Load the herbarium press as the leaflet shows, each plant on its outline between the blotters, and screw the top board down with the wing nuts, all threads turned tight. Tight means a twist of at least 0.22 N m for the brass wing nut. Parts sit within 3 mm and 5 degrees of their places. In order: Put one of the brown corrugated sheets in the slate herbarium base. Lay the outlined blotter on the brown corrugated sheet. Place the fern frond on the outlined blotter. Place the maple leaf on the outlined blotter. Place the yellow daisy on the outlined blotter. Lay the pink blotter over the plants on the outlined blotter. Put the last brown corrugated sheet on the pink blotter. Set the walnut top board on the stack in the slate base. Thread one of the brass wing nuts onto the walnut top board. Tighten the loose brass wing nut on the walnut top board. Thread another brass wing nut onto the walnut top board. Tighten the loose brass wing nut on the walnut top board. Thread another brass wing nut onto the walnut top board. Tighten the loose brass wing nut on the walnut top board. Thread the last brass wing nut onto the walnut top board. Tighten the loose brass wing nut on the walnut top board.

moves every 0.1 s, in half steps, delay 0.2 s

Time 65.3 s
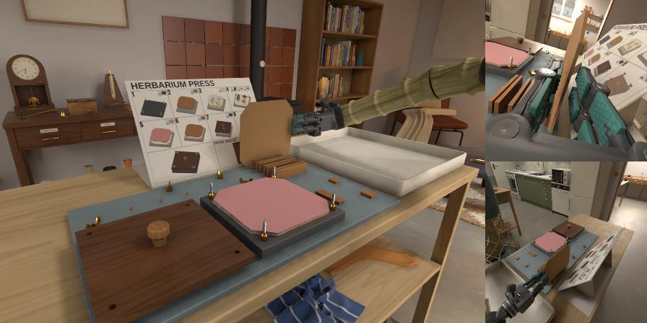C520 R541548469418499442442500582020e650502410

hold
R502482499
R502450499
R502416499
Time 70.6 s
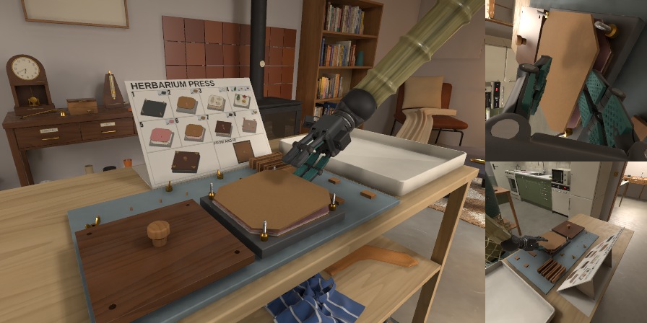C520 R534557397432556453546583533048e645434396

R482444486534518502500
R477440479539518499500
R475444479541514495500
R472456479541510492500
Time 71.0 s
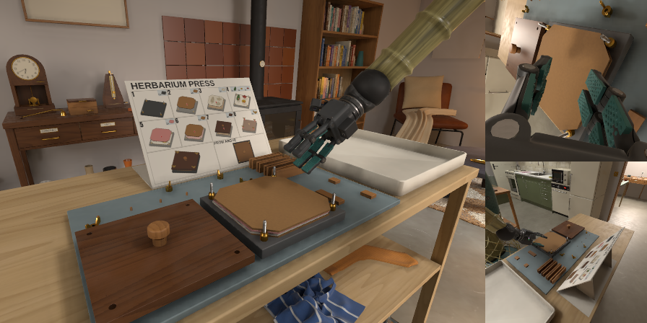C520 R533549397428564471550575543048e651424393

R468466474546508488500
R464476467550506483500
R457486465552504479500
R452498461552502476500e399464420
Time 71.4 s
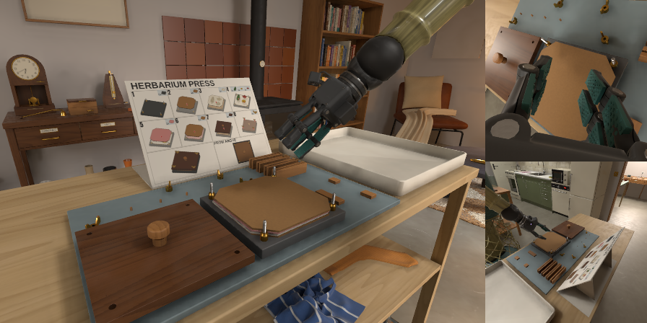C520 R527540392432574500558554561048e653414387

R449504458554502473500e397486427
R452508458554504473500e403508442
R464508467542502479500e424518461
R480504483e464512484
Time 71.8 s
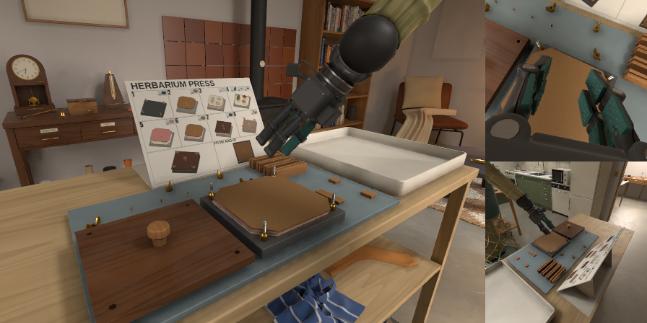C520 R517539384447578532566514574048e634407372

Re490504497
R502500499500500500500
hold
hold
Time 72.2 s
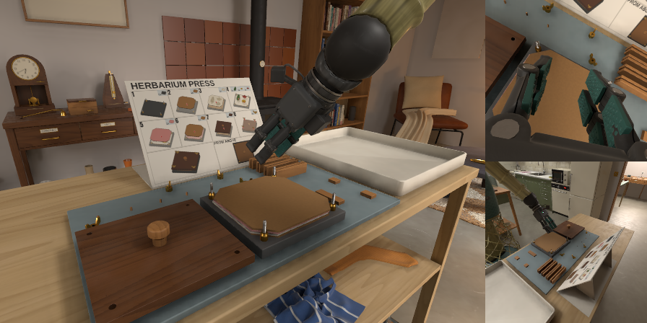C520 R514540381452577543567500575048e624409367

hold
hold
R501500502
hold
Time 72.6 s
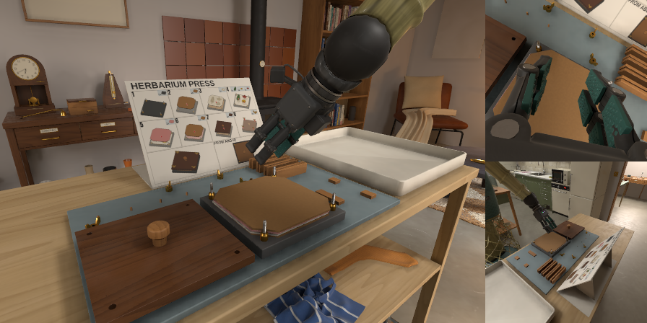C520 R513540381452577543567500575048e624409367

hold
R534516522499508498460
R566530546496518495460
R577536555494520495460
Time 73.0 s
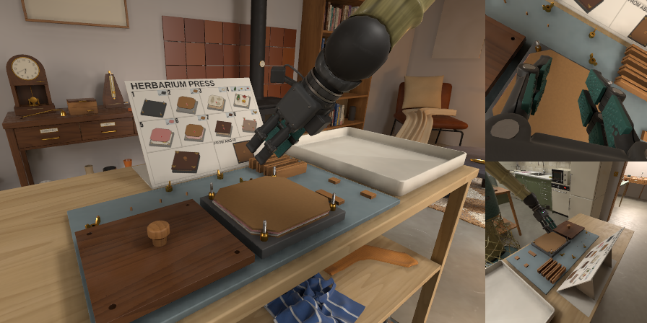C520 R514540381453577543567500574047e624409367

R577536555494520495479
R576536553494520495500
R570532548496518495500
R544518530498512497500
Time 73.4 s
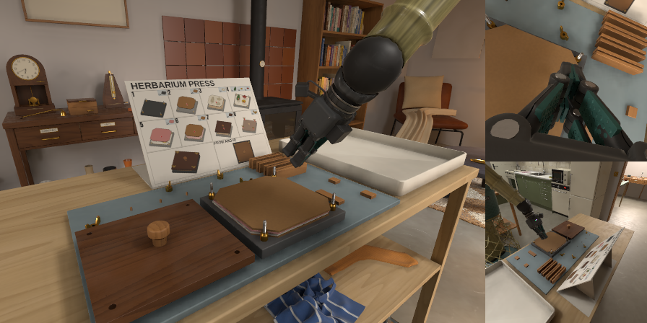C520 R531548393462580546578500563000e631412374

R515506511
hold
R498498497
hold
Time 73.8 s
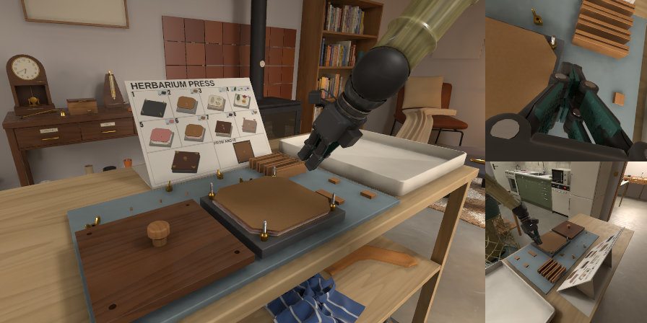C520 R539552399467582547582500558000e636414379

hold
R500524497e484512502
R499546496
R498546497
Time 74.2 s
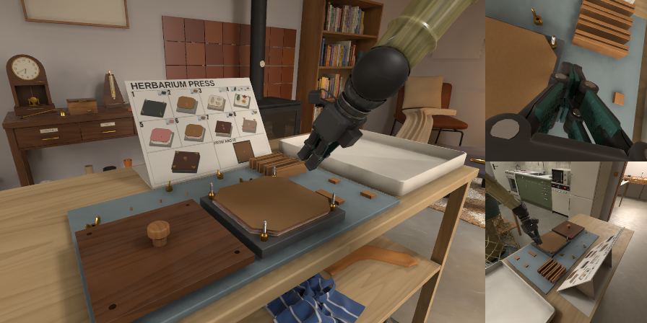C520 R539552399467582547582500557000e636413379

R499532498
R498516497
R495504494
R492500493
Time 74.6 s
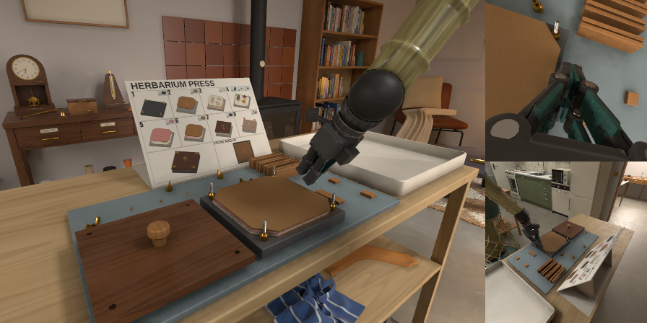C520 R539561398467582547582500557000e631419381

R494500495
hold
hold
hold
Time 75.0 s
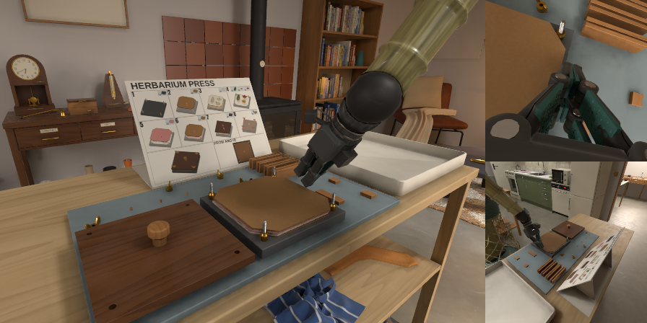C520 R537562397467582547582500558000e630420380

R504500502
R508500504
R506502505
R501504502
R498504497
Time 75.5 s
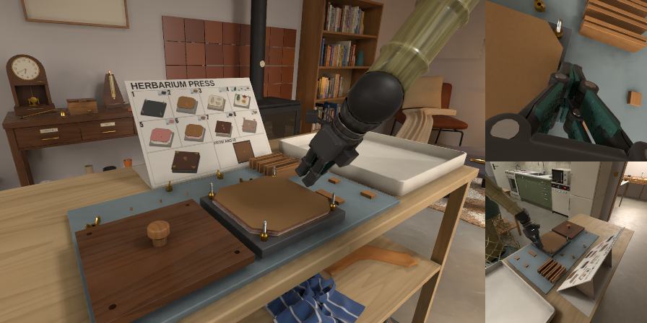C520 R538562398467582547582500557000e631420381

R495502496
R495500496
R495500496
hold
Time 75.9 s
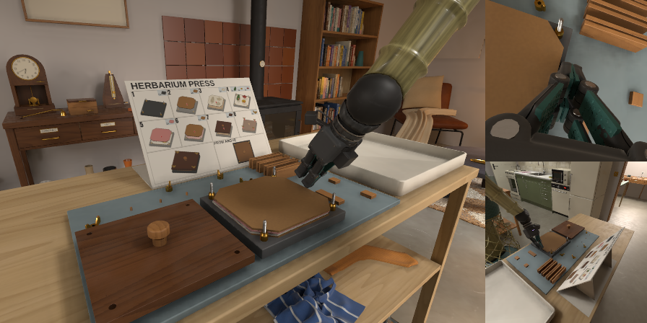C520 R538562398467582547582500558000e630421381

R499498498
hold
hold
R499500498
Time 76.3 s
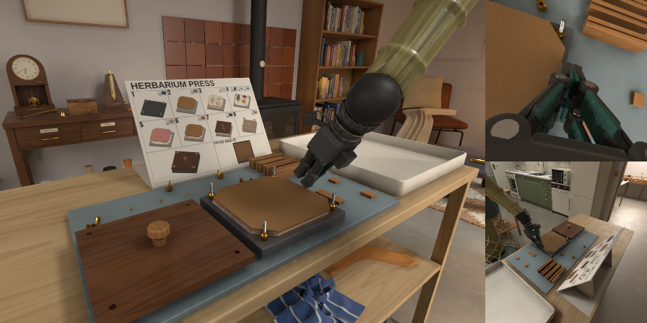C520 R537562397467582547582500558000e630421381

hold
R499500498
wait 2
R504492502
R508480504
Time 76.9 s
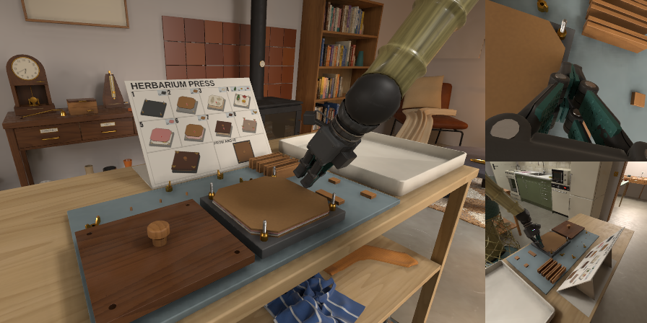C520 R537562397467582547582500558000e630421381

R504462502
R499444498
R495438496
R495442496e515458474
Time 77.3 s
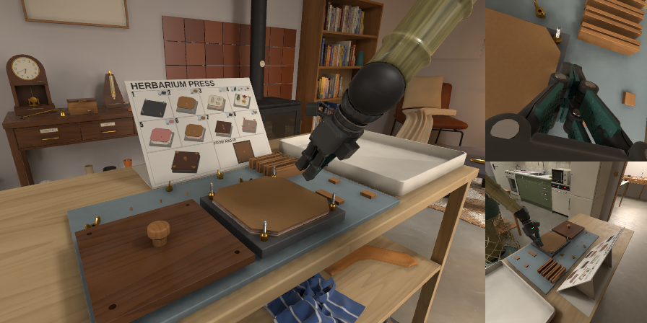C520 R538556398467582547582500558000e632417380

R498464497
hold
hold
hold
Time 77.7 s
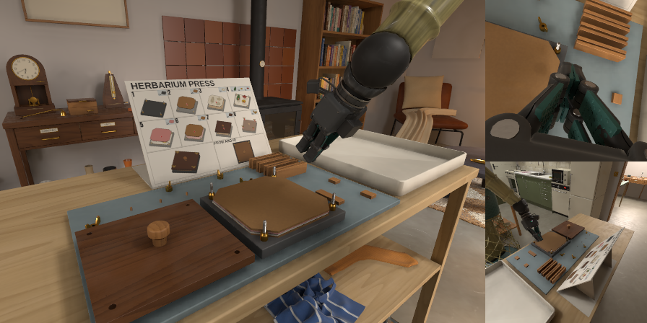C520 R537546397467582547582500558000e636409375

R464500474501496502540
R430500449501494502540
R415502438503494500540
R415500438503492500538
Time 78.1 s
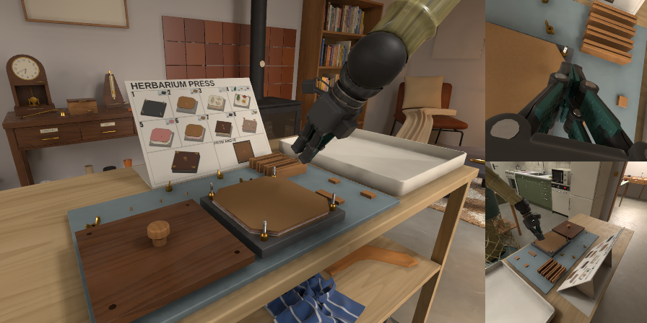C520 R532546393466582547581500559004e633410374

R419500440502492503500
R423500442502492503500e442516461
R419500440502492503500e441516457
R419500440502492503500e443518460
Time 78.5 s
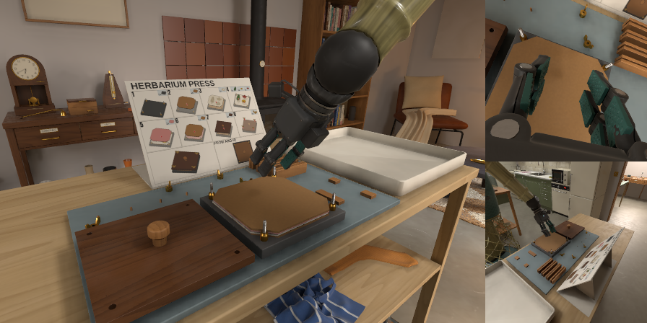C520 R514547380463580546578500563052e619413367

R419500440502492503500
R420500442501492502500
R421502439501492502500
R419500440502492503500
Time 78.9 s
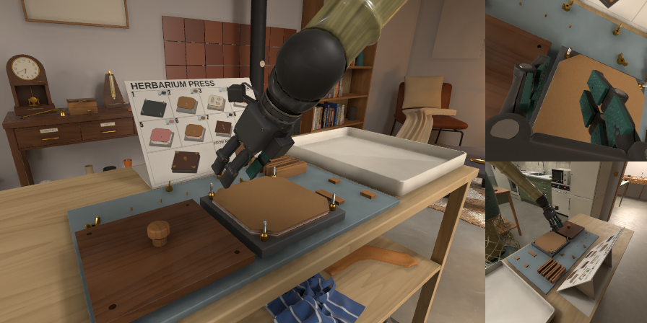C520 R496547367459579545574499568052e606417358

R419500440502492503500
R420500442502492503500
R420500442502492503500e451532454
R425500446502494503500
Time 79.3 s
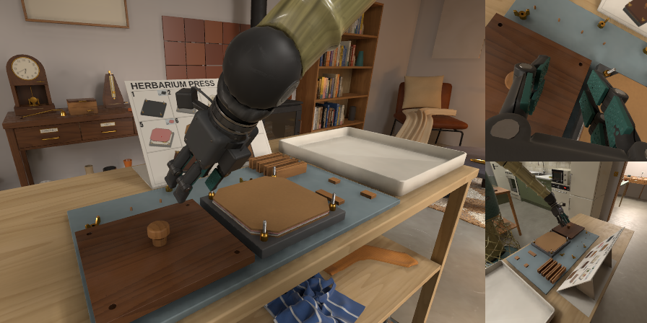C520 R478547354456578544570499572052e595424350

R454498464502496503500
R486500488
hold
hold
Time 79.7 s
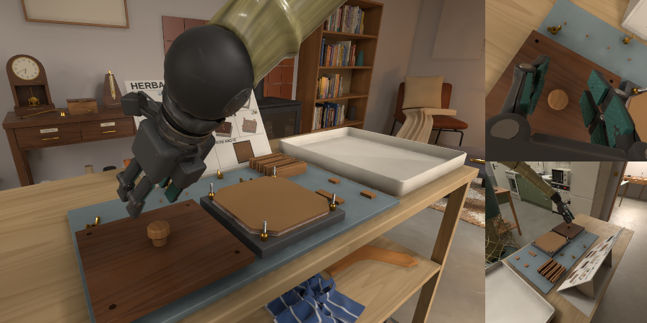C520 R465548344453577544567499574052e586431341

R501522502
R501544502
R501546502
R501538502
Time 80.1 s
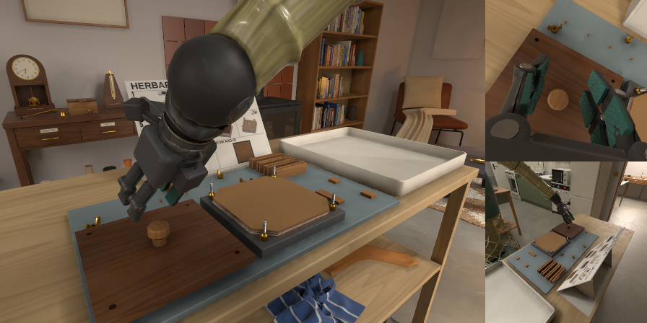C520 R465551345453577543567499574052e585432341

R502532499
R502530499
R500518500
hold
